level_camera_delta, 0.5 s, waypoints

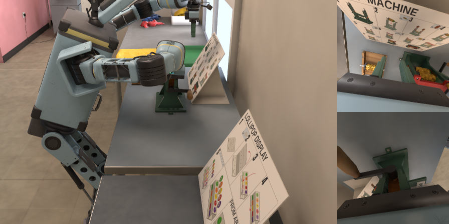R 12 633 1511, -5 95 31, -100 -5 2, 25. L 129 462 1833, 1 100 0, -1 0 -100, 38. Base. Camera 762, 0 45 89, 100 0 0

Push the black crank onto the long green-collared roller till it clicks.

R500498508500500500491 L500500500500500501500 B499500500
